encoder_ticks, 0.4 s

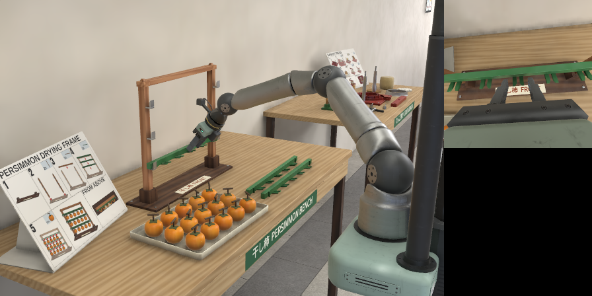R joints 47 58 53 74 -57 30 16, 782 -201 161, 64 0 -77, -1 -100 0, 42. Torso joints 502. Base. Camera -226 1328 714, 48 -83 -29, -86 -50 0
2579,2708,2648,2893,1399,2392,2231,42,502,0,0,2048

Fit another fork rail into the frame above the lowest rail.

2702,2647,2671,3033,1410,2341,2216,42,502,0,0,2048
